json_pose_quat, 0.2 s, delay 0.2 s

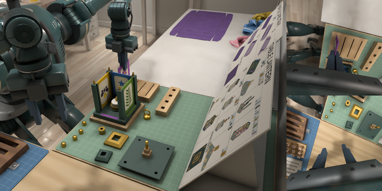R 376 -276 201, 0 0 -100, 82 58 0, 45. L 329 155 105, 0 0 -100, 100 -1 0, 2. Base. Camera 761 -589 563, -35 74 -57, 91 41 -3
{"right": {"position": [0.376, -0.276, 0.201], "rotation": [0.002, 0.459, 0.889, 0.000], "gripper": 0.045}, "left": {"position": [0.329, 0.155, 0.105], "rotation": [0.001, 0.710, 0.704, -0.001], "gripper": 0.002}, "base": [0.000, 0.000, 0.000]}

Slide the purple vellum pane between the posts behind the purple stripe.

{"left": {"position": [0.331, 0.150, 0.190], "rotation": [0.003, 0.698, 0.716, -0.001], "gripper": 0.004}}
